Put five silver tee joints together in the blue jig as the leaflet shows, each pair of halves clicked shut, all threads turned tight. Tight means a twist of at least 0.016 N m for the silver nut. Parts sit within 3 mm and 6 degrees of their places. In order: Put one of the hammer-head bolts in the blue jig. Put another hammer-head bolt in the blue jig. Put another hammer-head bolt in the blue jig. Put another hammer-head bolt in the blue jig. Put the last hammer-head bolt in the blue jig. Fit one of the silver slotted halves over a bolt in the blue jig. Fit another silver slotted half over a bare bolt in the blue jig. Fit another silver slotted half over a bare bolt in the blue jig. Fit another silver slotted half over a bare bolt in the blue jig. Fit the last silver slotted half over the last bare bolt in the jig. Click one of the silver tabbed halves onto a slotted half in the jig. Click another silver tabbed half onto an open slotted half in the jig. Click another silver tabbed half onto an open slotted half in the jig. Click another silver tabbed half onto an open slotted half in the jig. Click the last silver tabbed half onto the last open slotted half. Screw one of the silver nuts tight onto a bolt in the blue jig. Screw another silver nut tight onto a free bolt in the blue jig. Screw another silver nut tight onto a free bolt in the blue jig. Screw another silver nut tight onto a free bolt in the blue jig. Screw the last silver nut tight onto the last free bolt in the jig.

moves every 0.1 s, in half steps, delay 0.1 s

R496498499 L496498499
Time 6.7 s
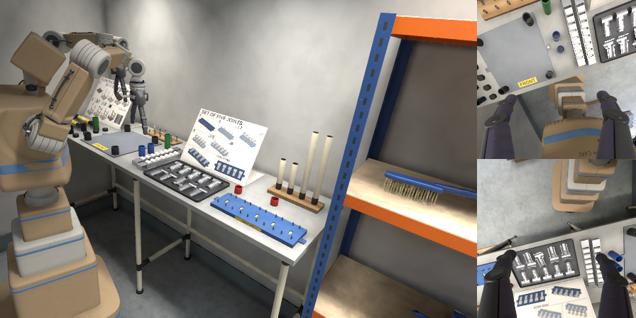C522 R404599548500600500439500580126t500426646i500574647e385531494 L361586615500600500561500420126t500575646i500426647e302530597

R496496499 L496496499
R498488499e507496506 L496488499e502492501
R498478499e510488507 L496480499e501482502
R496470499e512480508 L496470499e506474502
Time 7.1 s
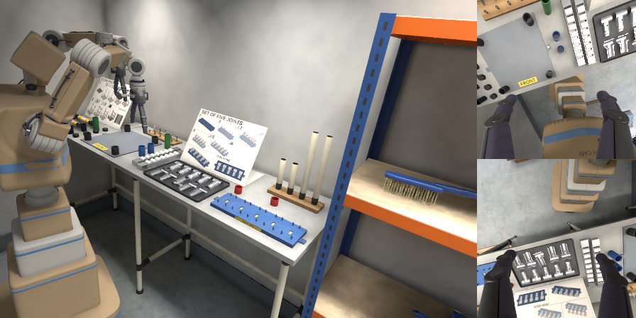C522 R404597548500600500440500580126t500426646i500574647e386529494 L361584615500600500561500420126t500575646i500426647e302528597

R496462499e510474509 L497464497e511472499
R498454499e506468510 L497454497501500498500e510468494
R498448499e499464512 L495444496e502460492
R496446499e499460512 L493440496501500498500e495454495
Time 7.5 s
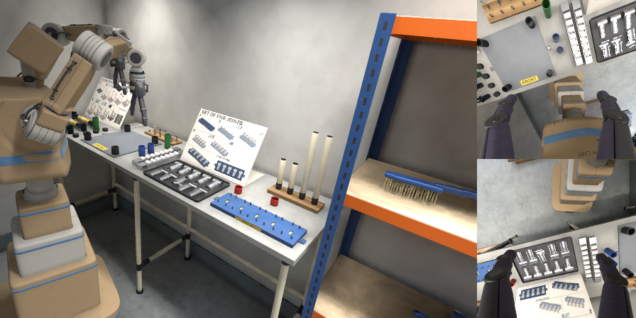C522 R404587548500600500440500580126t500426646i500574647e387522495 L361574615501600500560500420126t500575646i500426647e302520595

R496450501e500460508 L494444498e497454497
R496454499e498460508 L494450498e498456499
R498454499e498458506 L496450499e501458498
R498452499e496456505 L496448499502500499500e499456498
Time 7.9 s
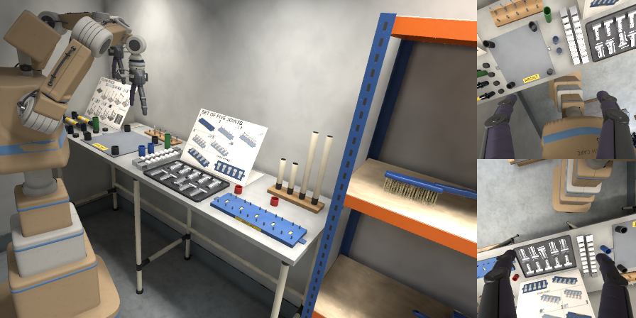C522 R404577548500600500440500580126t500426646i500574647e387512496 L361563614502600500561499420126t500575646i500426647e301510595

R496452499e496456505 L496448499e501456498
R496452499e499458504 L494448498e501458498
R496452499e498458506 L494450498e502458501
R496454499e498458506 L496452499e502458501
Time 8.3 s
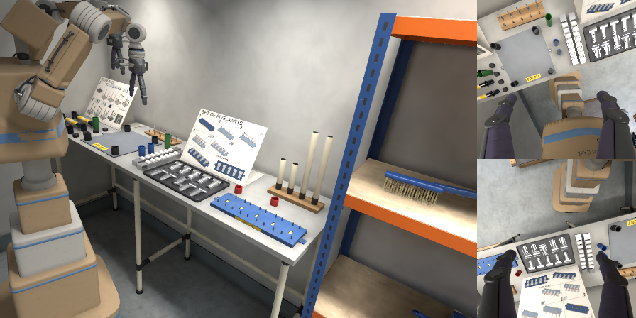C522 R404567548500600500440500580126t500426646i500574647e386502496 L360552614503600502561500420126t500575646i500426647e300499594

R498454499e499458504 L496452499e504458499
R498454499e499458504 L494450498500500500500e504458499
R496454499e499458504 L496452499e504458499
R496452499e498458506 L496450499e502458501
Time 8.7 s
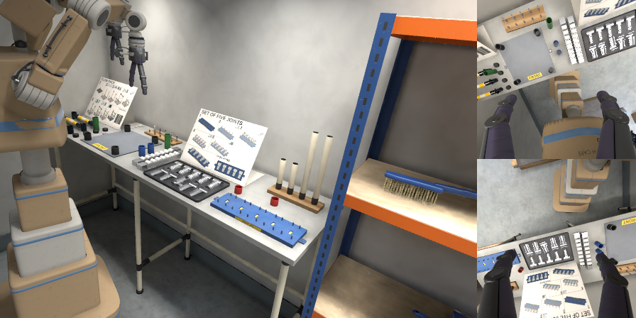C522 R404557548500600500440500580126t500426646i500574647e386492496 L360542614503600502560500420126t500575646i500426647e300489594

R496452499e498458506 L496452499e504458499
R496454499e499458504 L496452499e504460499
R496454499e501458504 L496452499e504460499
R496452499e500458506 L496450499e504458499
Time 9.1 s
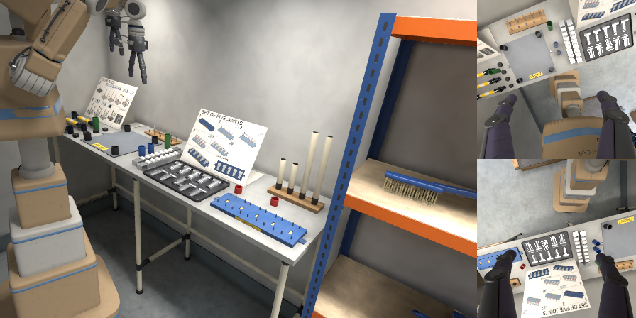C522 R404547548500600500440500580126t500426646i500574647e386483496 L360532614503600502560499420126t500575646i500426647e300479594

R496452499e498456506 L496450499e502458499
R496452499e496456505 L496450499e502456499
R496454499e501458504 L496454499e506460500
R496462499e508462502 L496462499500500500500e512464501
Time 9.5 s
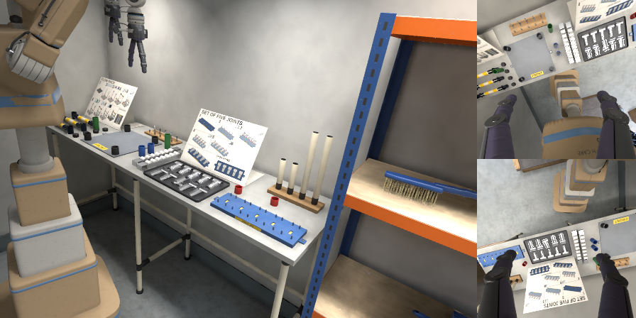C522 R404537548500600500440500580126t500426646i500574647e386473496 L360521614503600502560499420126t500575646i500426647e299469594

R498472499e510470501 L496470499e511470505
R498482499e505482504 L496480499e506482502
R496488499e501492504 Le504494499
Re499500504
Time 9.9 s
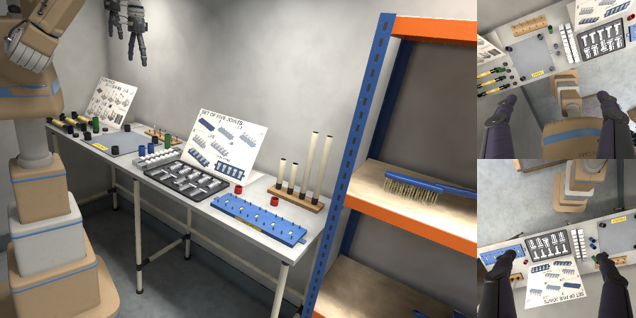C522 R404534548500600500440500580126t500426646i500574647e387468496 L360517614503600502560499420126t500575646i500426647e300464594

R496496499
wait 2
B500500499
B499502493
B499504484
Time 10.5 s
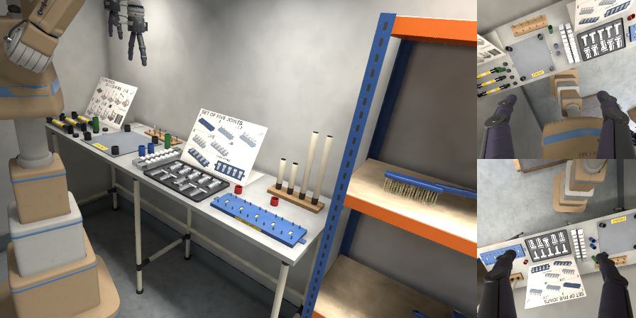C522 R404534548500600500440500580126t500426646i500574647e387468495 L360517614503600502560499420126t500575646i500426647e300464595

B498506475
B497508466
B496510457
B496513449
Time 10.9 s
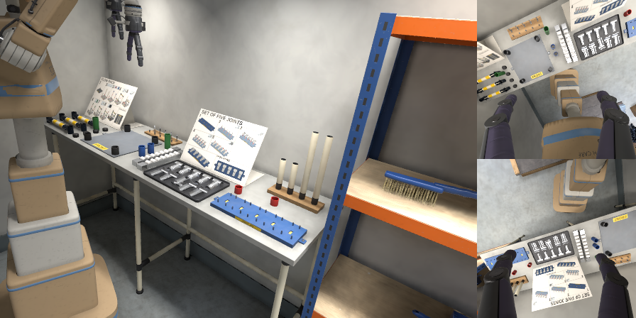C522 R403533541500600500447500585126t500426646i500574647e380468489 L364517610503600501553500415126t500575646i500426647e304464597

B495515441
B495516434
B495517430
B494518426
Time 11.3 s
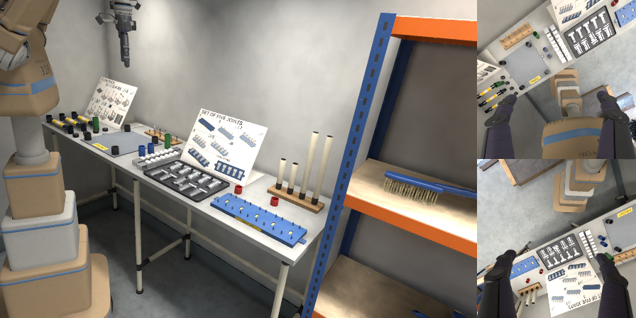C522 R398533527500600500463500593126t500426646i500574647e365468480 L372517602503600501537500407126t500575646i500426647e310464600

L498498501 B494519421
B494520420
B494520418
B494520417
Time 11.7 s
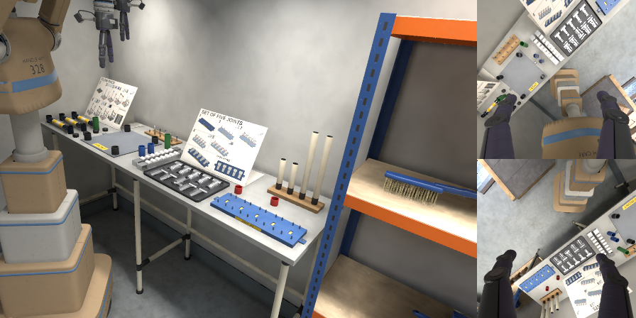C522 R387534510500600500486500599126t500426646i500574647e344468472 L380517589503600500514500401126t500575646i500426647e320464601

B494520420
B494520422
B494519424
B494517428
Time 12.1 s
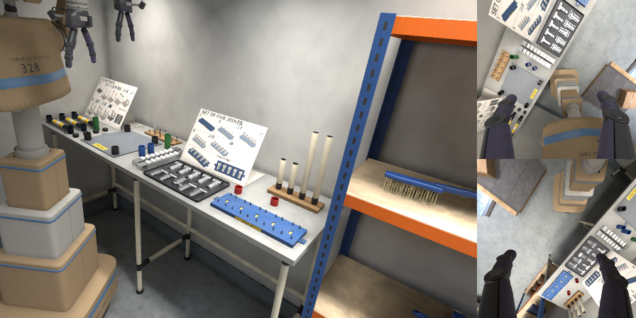C522 R373534496500600500510500599126t500426646i500574647e322468470 L385517575503600499490500401126t500575646i500426647e329464601

B495515436
B496515441
B496513448
B496511456
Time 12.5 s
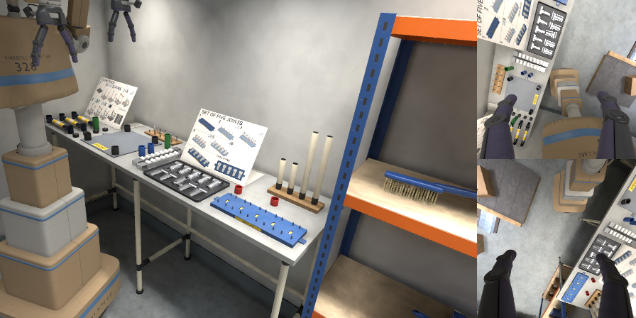C522 R359533488500600500529500596126t500426646i500574647e305468471 L386517563503600499471500404126t500575646i500426647e336464599

B497509465
B498506474
B498504483
hold
